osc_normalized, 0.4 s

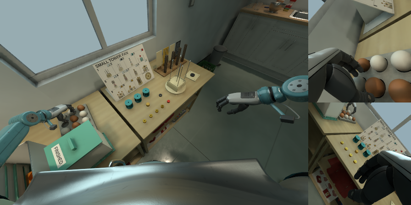R 340 -353 253, 3 2 -100, 51 86 3, 25, tips 15 27 125, 21 67 125, 5 67 125. L 452 526 80, 11 10 -99, -97 21 -9, 51, tips 15 -14 125, 21 -80 126, 4 -80 125. Base. Head -3 55. Camera 110 -4 674, 57 -3 -82, -5 -100 0

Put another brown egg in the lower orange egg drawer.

[0.000, 0.000, 0.000, 0.000, 0.000, 0.000, 0.47, 0.000, 0.000, 0.000, 0.000, 0.000, 0.000, 0.000, 0.000, 0.000, 0.000, 0.001, -0.184, 0.000, 0.000, 0.000, -0.08, 0.000, 0.000, 0.000, 0.000, 0.000, 0.000, 0.000, 0.000, 0.000, 0.000, 0.000, 0.000, 0.000, 0.000]
